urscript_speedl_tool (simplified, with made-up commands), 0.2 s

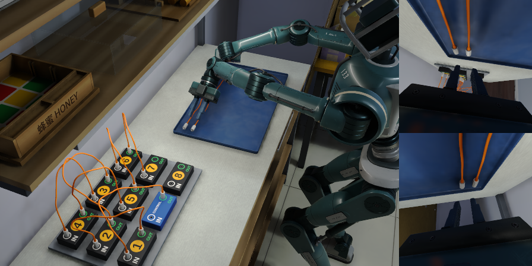R 134 992 1675, 13 64 76, -99 1 16, 24. L -21 994 1263, -40 65 -65, 85 0 -53, 27. Base. Camera 1882, 0 65 76, 100 0 0

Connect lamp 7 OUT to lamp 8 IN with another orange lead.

right: speedl(in_tool([-0.004, -0.005, 0.020, 0.00, -0.01, -0.01]), a=5)
right: rq_move(199)
left: speedl(in_tool([-0.006, -0.002, 0.023, -0.01, -0.01, 0.03]), a=5)
left: rq_move(193)
set_base([0.000, 0.000, 0.00])
